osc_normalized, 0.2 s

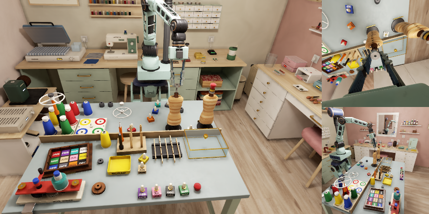R 566 117 1194, 26 0 -97, 0 100 0, 33. Base. Camera 1508 -73 1683, -82 9 -57, 9 100 3

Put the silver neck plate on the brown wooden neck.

[-0.006, -0.002, -0.045, 0.000, 0.000, 0.000, 0.67, 0.000, 0.000, 0.000]
